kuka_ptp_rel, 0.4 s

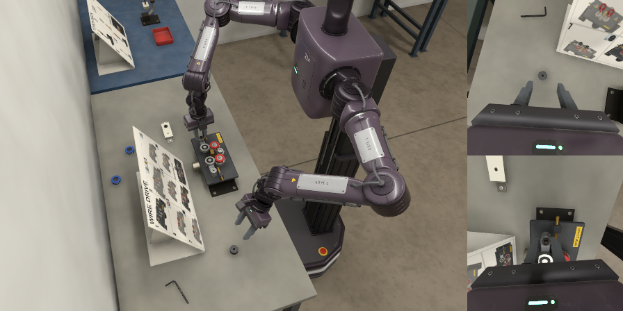R joints 92 24 -118 90 -63 2 51, 482 -106 101, 0 0 -100, -97 -26 0, 22. L joints 87 87 -117 125 -43 -36 -50, 407 354 121, 42 11 -90, 25 -97 0, 50. Torso joints 892. Base. Camera 551 924 1224, -12 -62 -77, -98 20 0

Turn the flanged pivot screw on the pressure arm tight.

R: PTP_REL {A1 6.92, A2 -3.28, A3 -9.10, A4 2.03, A5 6.98, A6 5.44, A7 -44.26}
R: GRIP(21.9)
L: PTP_REL {A1 0.67, A2 0.64, A3 0.59, A4 0.68, A5 -1.46, A6 0.30, A7 0.53}
SET_torso({t1 -5.8})
